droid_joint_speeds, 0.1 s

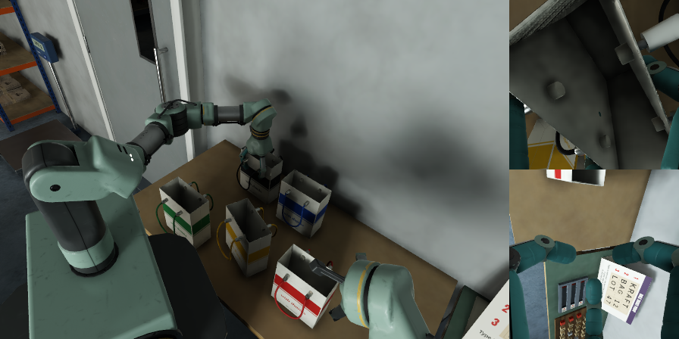R joints 106 58 -77 132 -118 100 -134, 440 -197 1218, 44 25 -86, 90 -6 44, 40, tips 0 -28 132, 24 14 132, -24 14 132. L joints 78 53 -77 76 -134 111 4, 554 409 997, 0 0 -100, 95 30 0, 75, tips 0 54 147, 33 -23 147, -36 -21 147. Torso joints 452. Base. Camera 92 -340 1801, 38 63 -68, 88 -47 6

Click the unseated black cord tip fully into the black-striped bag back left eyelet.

[0.00, 0.00, 0.00, 0.00, 0.00, 0.00, 0.00, 0.72, 0.000, 0.000, 0.000, 0.000, 0.000, 0.000, 0.000, 0.000, 0.000, 0.00, 0.00, 0.00, 0.00, 0.00, 0.00, 0.00, 0.23, 0.000, 0.101, -0.005, 0.109, -0.051, 0.002, -0.124, -0.074, -0.003, 0.000, 0.000, 0.000, 0.00]
